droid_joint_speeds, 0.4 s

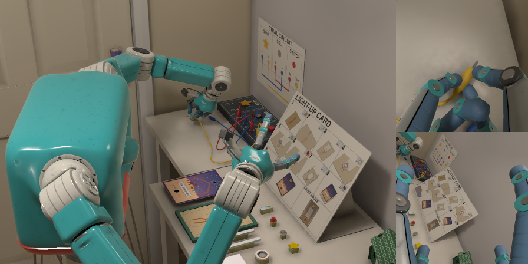R joints 36 46 8 118 106 -66 78, 438 -194 432, 32 94 -11, 94 -33 -12, 126, tips 0 -73 123, 72 0 123, 0 72 123, -72 0 123. L joints 22 75 -34 71 59 -97 -43, 303 698 33, -42 35 -84, -64 55 54, 0, tips 0 25 123, 9 0 126, 0 17 79, -10 0 126. Torso joints 458. Base. Camera 290 -1390 1159, 1 87 -50, 100 -2 -2

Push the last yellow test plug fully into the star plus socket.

[0.00, 0.00, 0.00, 0.00, 0.00, 0.00, 0.00, 0.00, 0.000, 0.000, 0.000, 0.000, 0.000, 0.000, 0.000, 0.000, 0.000, 0.000, 0.000, 0.000, -0.07, 0.12, -0.01, 0.24, -0.12, 0.22, -0.20, 1.00, 0.000, 0.000, 0.000, 0.000, 0.000, 0.000, 0.000, 0.000, 0.000, 0.000, 0.000, 0.000, 0.000, 0.000, 0.000, 0.000]
